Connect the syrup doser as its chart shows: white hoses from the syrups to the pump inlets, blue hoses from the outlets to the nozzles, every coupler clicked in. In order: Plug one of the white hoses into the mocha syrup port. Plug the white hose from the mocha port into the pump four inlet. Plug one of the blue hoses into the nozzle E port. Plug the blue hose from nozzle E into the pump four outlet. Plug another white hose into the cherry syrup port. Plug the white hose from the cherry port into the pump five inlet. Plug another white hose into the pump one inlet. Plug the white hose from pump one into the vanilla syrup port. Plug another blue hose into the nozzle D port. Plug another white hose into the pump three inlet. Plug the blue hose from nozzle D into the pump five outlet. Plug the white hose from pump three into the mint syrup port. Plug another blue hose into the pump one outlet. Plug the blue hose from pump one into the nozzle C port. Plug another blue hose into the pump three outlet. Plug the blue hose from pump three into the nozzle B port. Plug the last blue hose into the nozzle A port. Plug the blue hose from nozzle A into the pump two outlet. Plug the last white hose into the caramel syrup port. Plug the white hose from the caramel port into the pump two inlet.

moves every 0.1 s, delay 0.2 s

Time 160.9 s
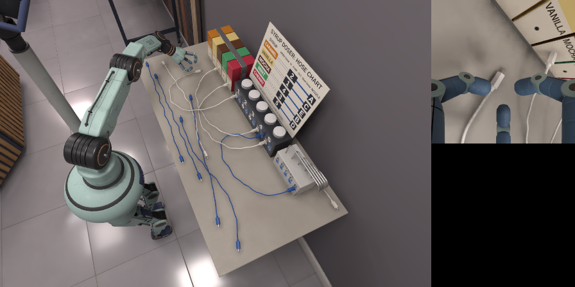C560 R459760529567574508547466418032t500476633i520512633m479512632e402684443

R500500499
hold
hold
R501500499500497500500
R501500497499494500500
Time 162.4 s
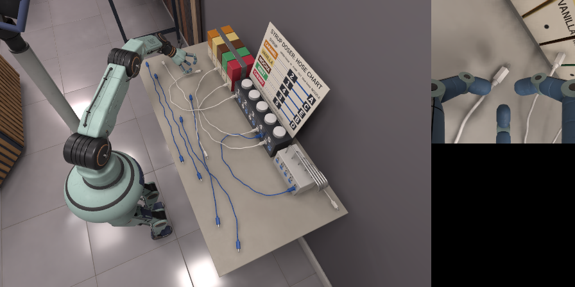C560 R459761527562577515558468425032t500476633i520512633m479512632e404676441

R514517501499496508500
R509516501500498504500
R504514501
R502512500
R501507500500499500500
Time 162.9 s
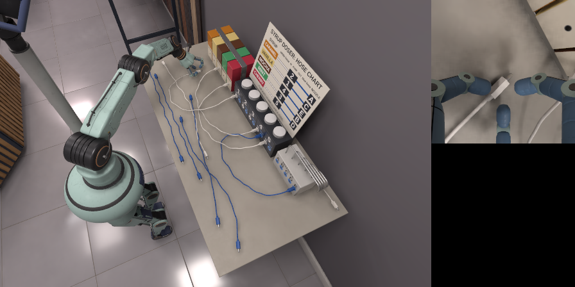C560 R466769528550585516566474429032t500476633i520512633m479512632e411684440

Rt500506500i495497500m505497500
R500502500500500500500t500513500i489494500m510494500
Rm510494500
Rt500500499i498499499m501499499
Rt500499498i498498497m502498497
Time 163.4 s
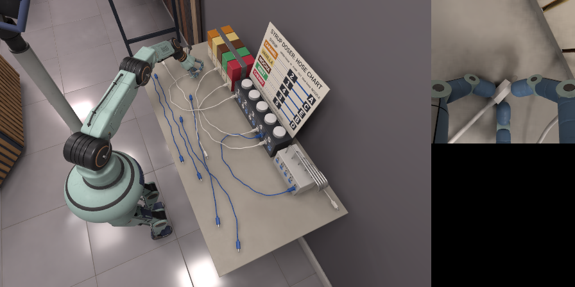C560 R466772528550585516566474430018t500484633i515509633m485509633e412687440

R500502500t500500497i498498496m502497496
Rt500503499i496498498m504497498
R500500500
R500498500t500502500i499500501m502498499
R500493500t500502499m503498498
